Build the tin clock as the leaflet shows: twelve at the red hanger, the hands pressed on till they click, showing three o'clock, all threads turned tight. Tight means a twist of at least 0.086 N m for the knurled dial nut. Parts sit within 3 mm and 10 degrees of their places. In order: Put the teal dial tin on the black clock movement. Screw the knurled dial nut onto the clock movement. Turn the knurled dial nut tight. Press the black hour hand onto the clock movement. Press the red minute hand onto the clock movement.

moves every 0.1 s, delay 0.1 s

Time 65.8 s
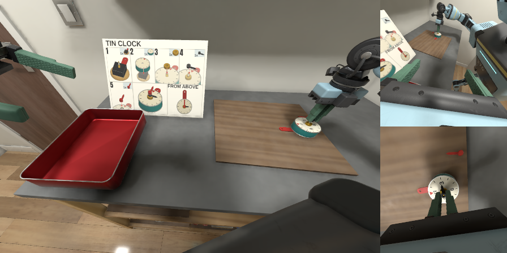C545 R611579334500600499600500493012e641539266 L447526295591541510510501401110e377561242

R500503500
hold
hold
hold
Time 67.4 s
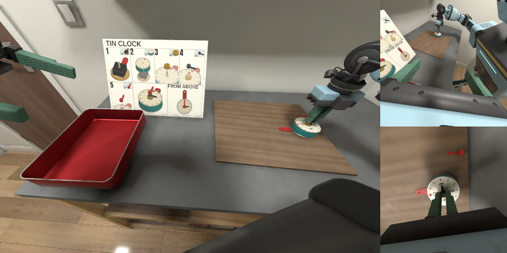C545 R611581334500600500600500493012e642541265 L447526295591541510510501401110e377561242

hold
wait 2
R500499500
hold
hold
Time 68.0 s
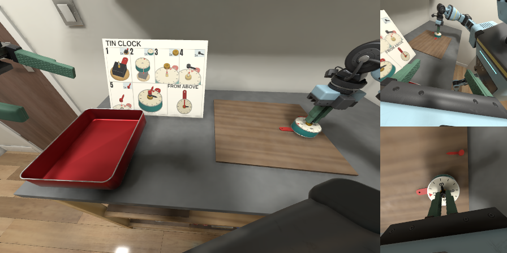C545 R611581334500600500600500493012e642540265 L447526295591541510510501401110e377561242

hold
R500501500
R500502500
hold
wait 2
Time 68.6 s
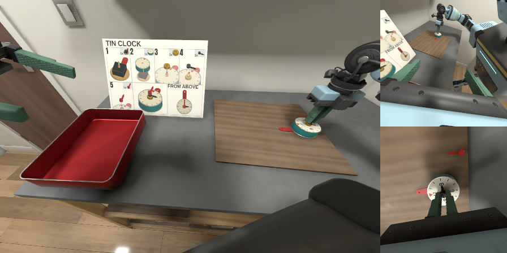C545 R611581334500600500600500493012e642541265 L447526295591541510510501401110e377561242

R500500500500500500515
hold
hold
hold
R500495500500498500500
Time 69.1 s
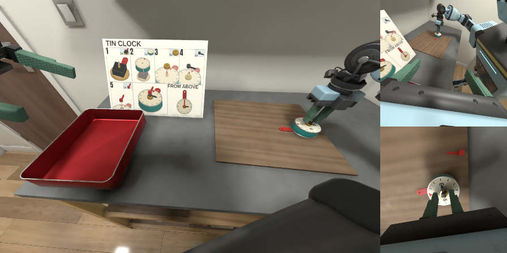C545 R611581334500600500600500493027e642541265 L447526295591541510510501401110e377561242

R501487501500493500500
R504484505500485499500
R508489510500478500500
R513494515499473500500
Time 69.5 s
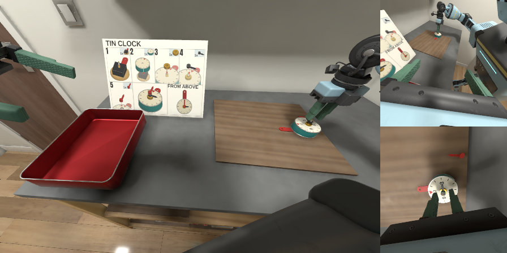C545 R612577335501600500600499505027e641538266 L447526295591541510510501401110e377561242

R516497519499468500500
R517498520500465500500
R517500520500465500500
R516503519500465500500
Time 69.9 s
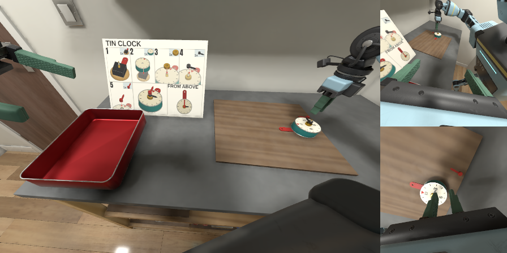C545 R618575343500600499588500548027e638530270 L447526295591541510510501401110e377561242

R515508518500465500500
R514512516500467500500
R512512514500472500500
R509509511500478500500
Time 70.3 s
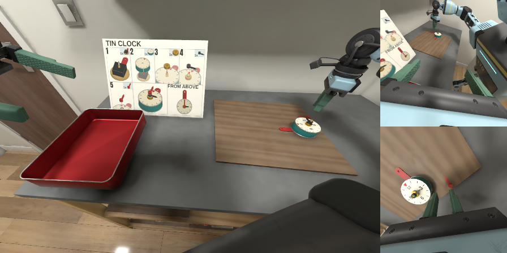C545 R625578350501600498553501585027e635525275 L447526295591541510510501401110e377561242

R506506508501483500500
R504504506501488500500
R503503504500492500500
R502502502500495500500
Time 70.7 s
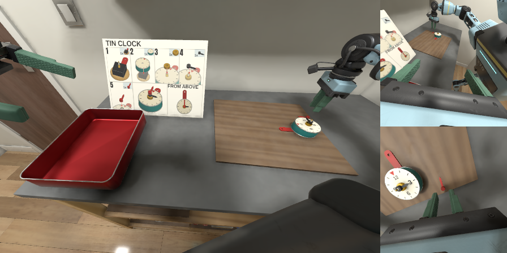C545 R628581354501600499529501596027e632524278 L447526295591541510510501401110e377561242

hold
hold
hold
hold
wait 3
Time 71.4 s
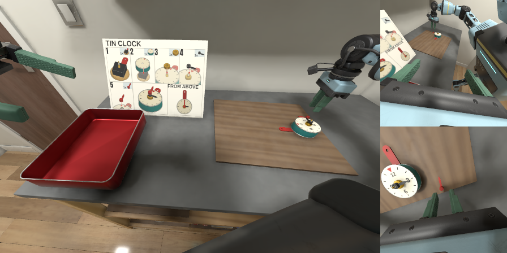C545 R628582355501600499524501597027e632524278 L447526295591541510510501401110e377561242

R500506498e503507499
R500513497500501500500
R501519496
R500520496
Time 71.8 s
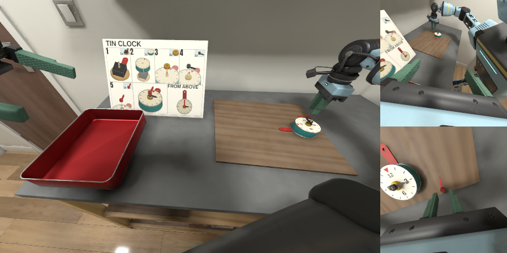C545 R628585354501600499525501597027e633526278 L447526295591541510510501401110e377561242

R500517497
R500512499
R500509500
R500506500
